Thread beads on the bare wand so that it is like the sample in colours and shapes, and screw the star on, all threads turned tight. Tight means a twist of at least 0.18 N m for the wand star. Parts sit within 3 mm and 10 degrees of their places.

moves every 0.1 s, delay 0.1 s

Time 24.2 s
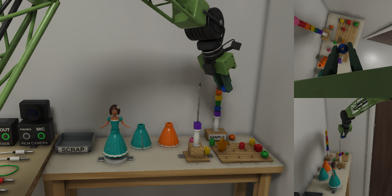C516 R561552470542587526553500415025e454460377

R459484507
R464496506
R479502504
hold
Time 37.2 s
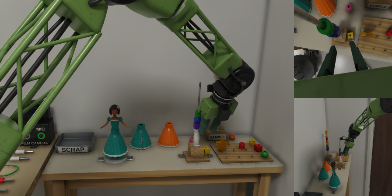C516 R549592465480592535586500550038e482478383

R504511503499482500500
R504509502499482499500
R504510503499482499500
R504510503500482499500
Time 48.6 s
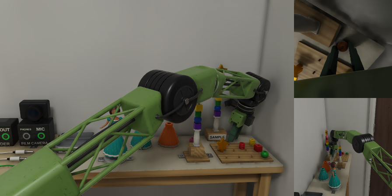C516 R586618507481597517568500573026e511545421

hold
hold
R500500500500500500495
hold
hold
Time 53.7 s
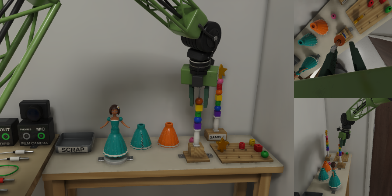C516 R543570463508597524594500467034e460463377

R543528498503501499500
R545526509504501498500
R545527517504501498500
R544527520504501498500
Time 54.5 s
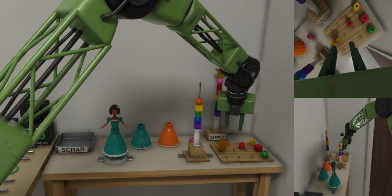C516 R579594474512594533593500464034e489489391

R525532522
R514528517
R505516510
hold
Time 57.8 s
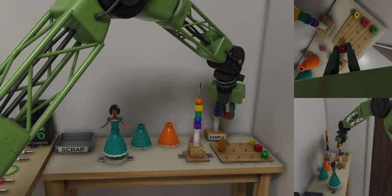C516 R571580481522593529580500440020e475478390

R487453489500509500500
R486454488500509500500
R482454488
R477457488
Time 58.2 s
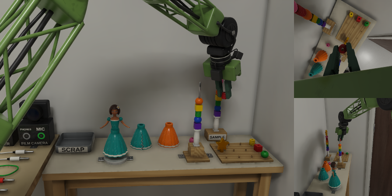C516 R565560476526593527572500430020e465468383

R468466491
R461475494
R461488497
R467497499
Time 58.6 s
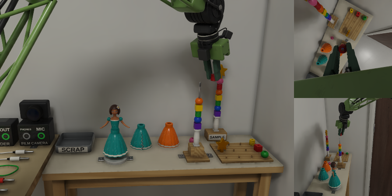C516 R551546472526593527572500430020e453459377

R481501501
R494500501
hold
hold
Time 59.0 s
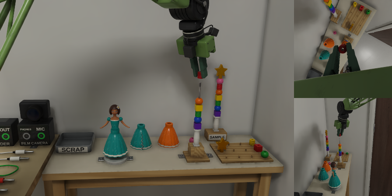C516 R544546472525593526572500430020e449458376

R500506500
R499512500
R500515500
R500516500
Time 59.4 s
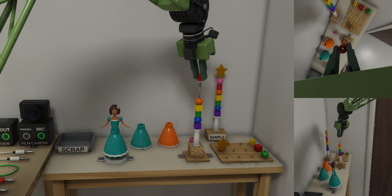C516 R544549472525593526572500430020e450458376

R500521500
R500525500
R500524500
R500520500
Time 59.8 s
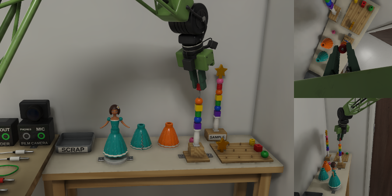C516 R544559472525593526572500430020e452460378

R500510500
hold
hold
hold
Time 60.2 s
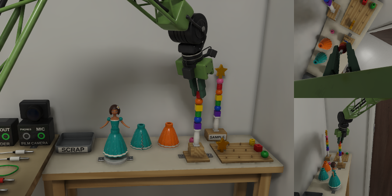C516 R544563472525593526572500430020e453460379

R500501500499500500519
hold
hold
hold
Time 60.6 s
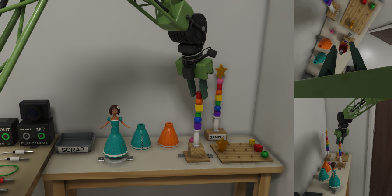C516 R544563472525593526572500430039e453460379

hold
hold
R491487493500500501500
R481476486499500501500
R469473488499500501500
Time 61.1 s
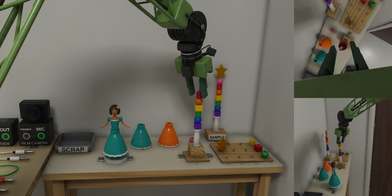C516 R540557469525594525572500430039e449457376

R464486499498500502500
R471508514
R484530527
R496544534500502501500
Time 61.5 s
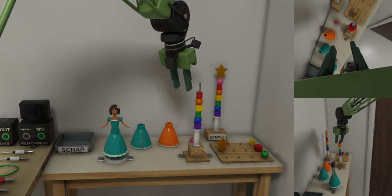C516 R528560474523594524572500430039e444456378

R502545532500505500500
R507546530500507500500
R510547528500509500500
R513547526500508500500
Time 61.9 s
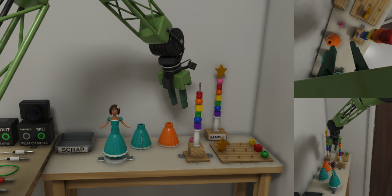C516 R530580487525595521564500423039e451467393

R515547524501506500500
R519547520
R522545517
R523541512
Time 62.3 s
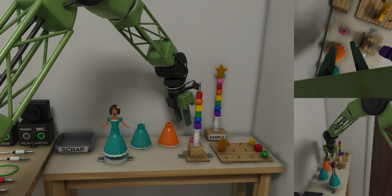C516 R538600496526595520560500420039e461480406

R521533507
R513518503
hold
hold
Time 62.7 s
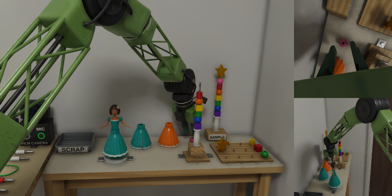C516 R544609498526594520560500420039e467486410

hold
R503510501
R505518502
R506520503
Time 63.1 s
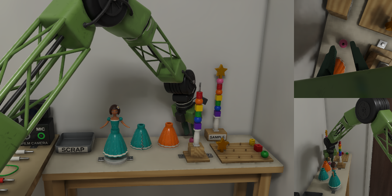C516 R545613499526594520560500420039e468488412

R504514503500500500491
R503510502
hold
R500501500
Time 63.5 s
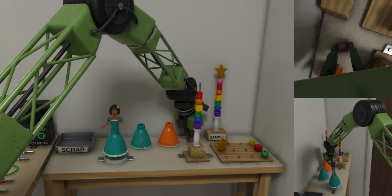C516 R546617500526594520560500420030e470491414

R500501500500500500492
hold
hold
hold
R500500500500500500495
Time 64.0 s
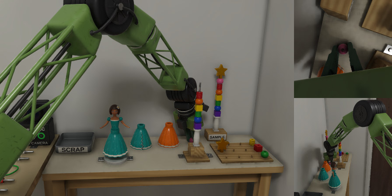C516 R546618500526594520560500420025e470491414

hold
hold
R499484501
R497468501
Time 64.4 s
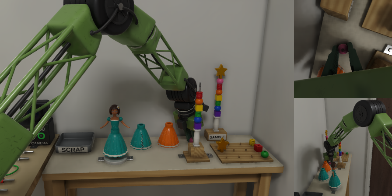C516 R546616500526594520560500420025e469490413

R497454501500501500500
R500451500
R502447499
R503446497
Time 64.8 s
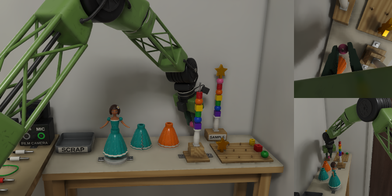C516 R546594500526594520560500420025e464482407

R505448495
R506448492
R507449488500501500500
R506449485
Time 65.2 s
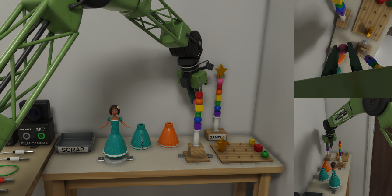C516 R548572496526594520559500419025e461475400

R505452480
R501455474
R496461467
R491468462
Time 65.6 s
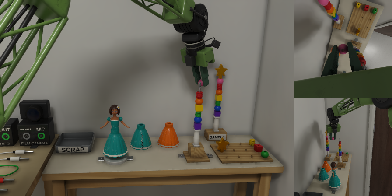C516 R549552485526594520559501419025e457467389

R488479463
R487490468499501500500
R491497481
hold
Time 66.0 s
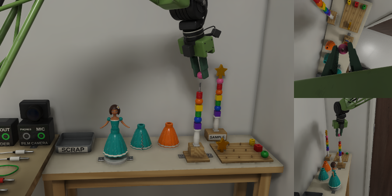C516 R544546472527594519558500419025e450459379

R500501500
hold
hold
R500504500
R500508499
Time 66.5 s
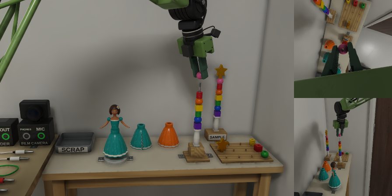C516 R544547472527595519558500419025e450459379

R501510500
R501510500
R500513500
R499515500
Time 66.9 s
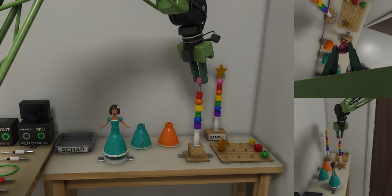C516 R544552472527595519558500419025e451460380

R500516500
R500514500
R500508500
hold
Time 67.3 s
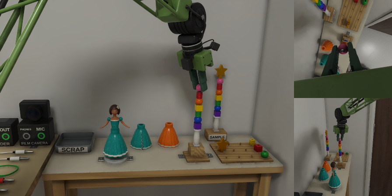C516 R544557472527595519558500419025e452461381

hold
hold
R500500500500500500510
hold
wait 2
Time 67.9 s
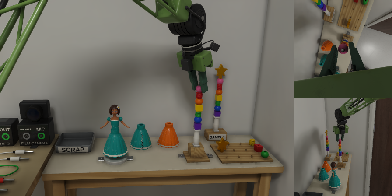C516 R544557472527595519558500419035e452461381

hold
hold
R503491504498504504500
R508482507495508509500
R515484510493510511500
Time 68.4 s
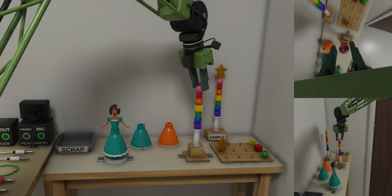C516 R546554474522597514553500415035e455463384

R520490510493510512489
R524502510493511513500
R526512508494511513500
R528523507496513510500
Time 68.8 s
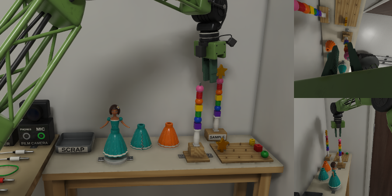C516 R555553478505600502539500408024e470478395

R530531505499516506500
R529540503500517502500
R526545501500517500500
R520547499500514500500
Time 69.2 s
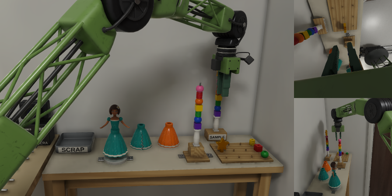C516 R567569480500600500516500401024e483491402

R514549498500510500500
R506551496
R499550495
R493543494
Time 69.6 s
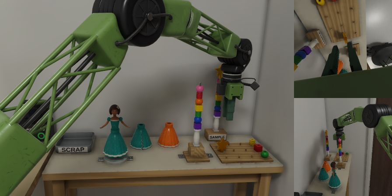C516 R570591478500600500507500400024e488497403

R490534495
R493518496
R497506498
R500500500500501500500
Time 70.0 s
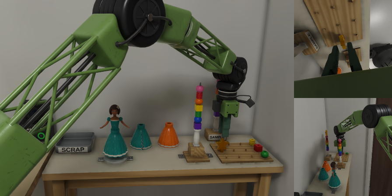C516 R568600476500600500507500400024e488496404

hold
R500500500500500500500
R499501500
R500511501
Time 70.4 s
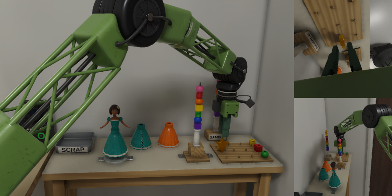C516 R568600476500600500506500400024e488496404

R500522502500501500500
R500528501
R500524500
R500515500
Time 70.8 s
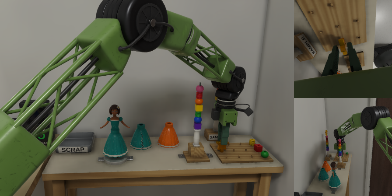C516 R568610477500600500506500400024e490500406

hold
hold
R500500500500500500476
hold
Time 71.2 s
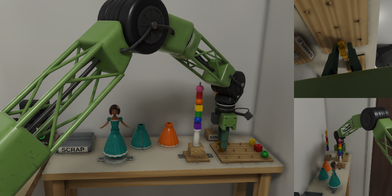C516 R568612477500600500506500400024e490500406

hold
hold
hold
hold
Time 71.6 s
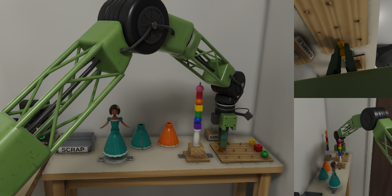C516 R568612477500600500506500400012e490501406

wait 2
R500492500
R499483502
R492474509500498500500
R485468515500496500500
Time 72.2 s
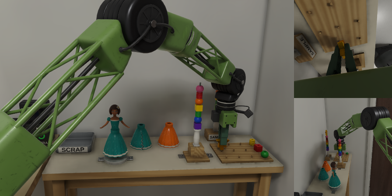C516 R567607478500600500506500400012e488498406

R487459516500491500500
R494454511500486500500
R499453506500484500500
R501451502500484500500
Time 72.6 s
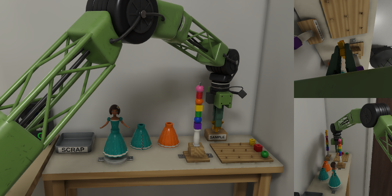C516 R563590483500600500522500402012e483494405

R503450497500484500500
R504452494500484500500
R500452491500484500500
R495453489500484500500
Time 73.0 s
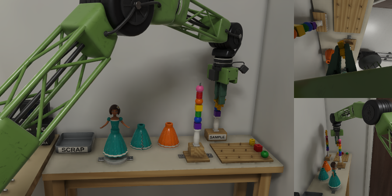C516 R564568482500600500544500410012e480489401

R488455487499484500500
R480460485499484501500
R470467485500484501500
R464473486500484500500
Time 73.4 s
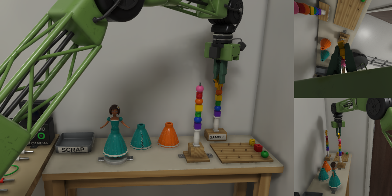C516 R557550476500600500565500424012e472479395

R464482490500486500500
R469490492500489500500
R482496495500494500500
hold
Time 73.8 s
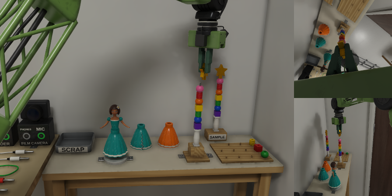C516 R543543471501600500578500437012e462469388

R500501501
hold
hold
hold
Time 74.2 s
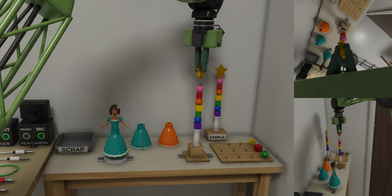C516 R543543471500600500578500438012e462469389

R501500500
R501500500
hold
hold
R500505500
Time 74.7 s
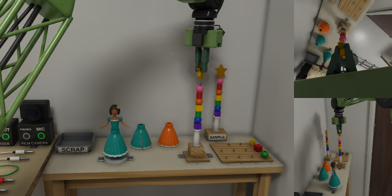C516 R543543471500600500578500438012e462469389

R500509500
R500509500
R500507500
R500506500
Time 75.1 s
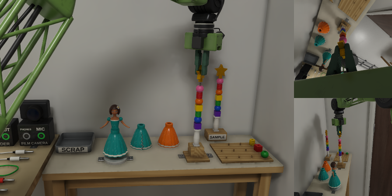C516 R543546471500600500578500438012e462470389

R500506500
R500504500
hold
hold
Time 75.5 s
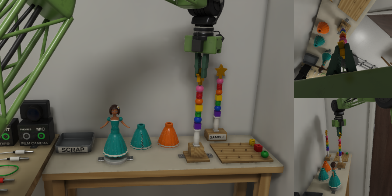C516 R543547471500600500578500438012e462470389

R500501500500516500500
R500501500500533500500
R500501501500541500500
R500501501500542501500
